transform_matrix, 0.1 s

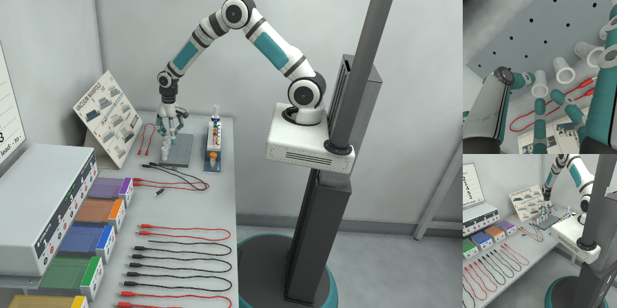R 611 -105 81, 0 0 -100, 98 21 0, 34, tips 0 -25 146, 112 -37 129, 15 20 146, -15 21 147, -112 -37 129. Base. Camera 143 1178 843, 12 -84 -53, -98 -19 9
matrix: -0.205 0.979 -0.002 0.611 0.979 0.205 -0.003 -0.105 -0.003 -0.003 -1.000 0.081; gripper: 0.034; thumb: 0.000 -0.025 0.146; index: 0.112 -0.037 0.129; middle: 0.015 0.020 0.146; ring: -0.015 0.021 0.147; little: -0.112 -0.037 0.129
base: 0.000 0.000 0.000

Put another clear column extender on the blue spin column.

matrix: -0.205 0.979 0.004 0.611 0.979 0.205 -0.002 -0.105 -0.003 0.003 -1.000 0.073; index: 0.112 -0.036 0.130; middle: 0.015 0.021 0.146; ring: -0.015 0.020 0.146; little: -0.113 -0.037 0.129
